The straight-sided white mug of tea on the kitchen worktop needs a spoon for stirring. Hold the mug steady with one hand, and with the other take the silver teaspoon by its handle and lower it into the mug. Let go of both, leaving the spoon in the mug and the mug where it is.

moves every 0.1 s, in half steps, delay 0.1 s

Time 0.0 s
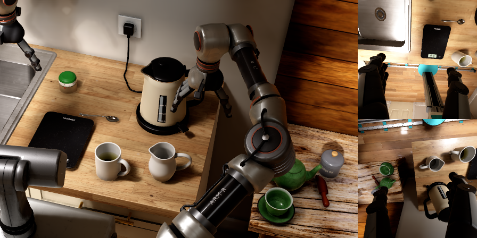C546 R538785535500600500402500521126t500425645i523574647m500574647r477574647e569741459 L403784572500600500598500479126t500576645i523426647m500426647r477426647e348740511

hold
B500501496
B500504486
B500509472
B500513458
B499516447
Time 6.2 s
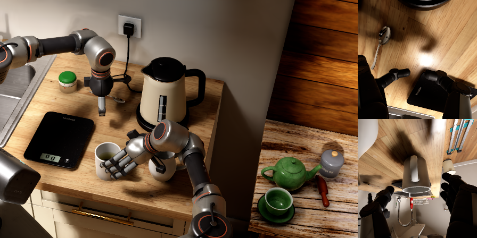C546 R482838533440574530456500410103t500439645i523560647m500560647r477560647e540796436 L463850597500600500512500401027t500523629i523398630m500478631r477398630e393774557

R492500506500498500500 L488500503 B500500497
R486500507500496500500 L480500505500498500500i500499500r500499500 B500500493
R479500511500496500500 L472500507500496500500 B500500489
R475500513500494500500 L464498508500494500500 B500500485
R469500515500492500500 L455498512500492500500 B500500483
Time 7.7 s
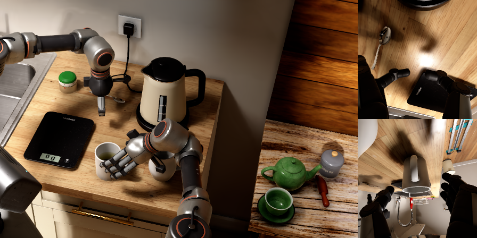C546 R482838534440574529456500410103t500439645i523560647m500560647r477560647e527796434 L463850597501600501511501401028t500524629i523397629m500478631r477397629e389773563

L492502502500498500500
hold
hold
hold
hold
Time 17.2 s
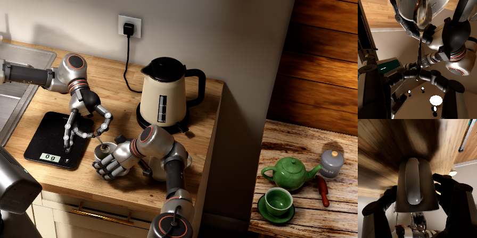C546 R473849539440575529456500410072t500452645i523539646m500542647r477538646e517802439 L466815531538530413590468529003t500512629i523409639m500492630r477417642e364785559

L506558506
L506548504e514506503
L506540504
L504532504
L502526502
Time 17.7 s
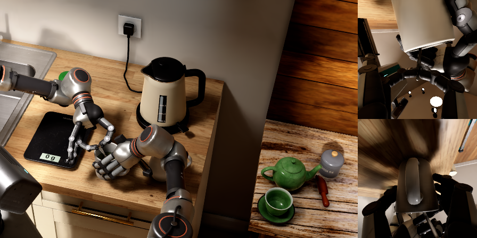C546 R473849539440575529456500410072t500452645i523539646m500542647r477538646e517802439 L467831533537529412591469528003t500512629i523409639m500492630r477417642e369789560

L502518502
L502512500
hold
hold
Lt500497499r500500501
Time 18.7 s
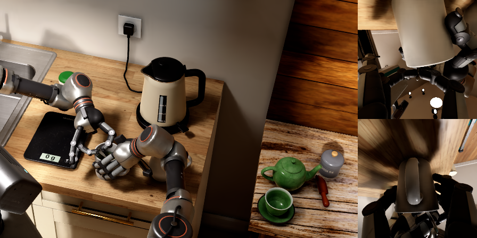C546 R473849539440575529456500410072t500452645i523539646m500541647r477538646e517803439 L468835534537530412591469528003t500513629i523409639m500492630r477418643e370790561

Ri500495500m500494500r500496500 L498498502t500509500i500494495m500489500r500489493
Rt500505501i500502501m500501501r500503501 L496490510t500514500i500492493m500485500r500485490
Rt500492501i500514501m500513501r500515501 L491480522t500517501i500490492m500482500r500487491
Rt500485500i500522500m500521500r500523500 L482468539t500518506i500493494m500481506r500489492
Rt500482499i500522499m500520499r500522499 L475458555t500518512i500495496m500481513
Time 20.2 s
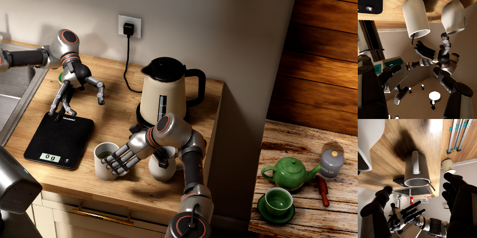C546 R485830533440575530455500410112t500434645i523564647m500564647r477564646e528792433 L456816562538529412590468529069t500544644i523402633m500457645r477398629e370785561

R531436485
R521456489
R510478494
R504494500
hold
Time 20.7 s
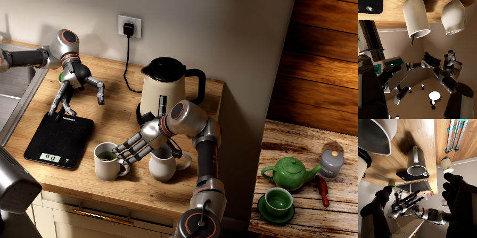C546 R492815529440575530456500410112t500434645i523564647m500564647r477564646e532784429 L456816562538529412590468529070t500544643i523402633m500457645r477398629e369785561

hold
R500500500
hold
hold
hold
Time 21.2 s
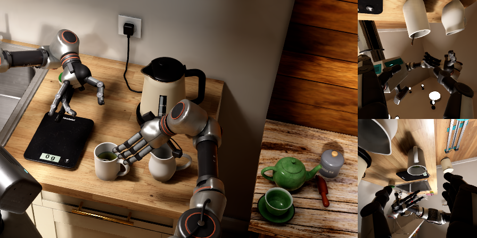C546 R493815529440574529456500410112t500434645i523564647m500564647r477564646e532784430 L456816562538529412590468528070t500544643i523402633m500457645r477398629e369785561

hold
hold
hold
hold
hold
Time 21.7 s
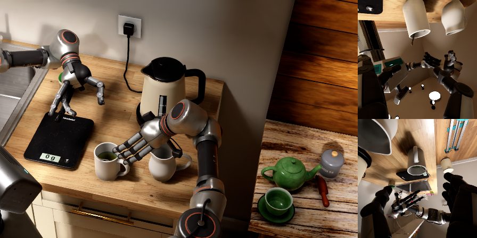C546 R493815529440574529456500410112t500434645i523564647m500564647r477564646e532784430 L456816562538529412590468529070t500544643i523402633m500457645r477398629e369785561

hold
hold
hold
hold
hold
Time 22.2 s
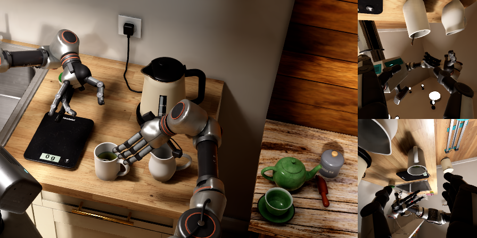C546 R493815529440574529456500410112t500434645i523564647m500564647r477564646e532784430 L456816562538529412590468529070t500544643i523402633m500457645r477398629e369785561

done
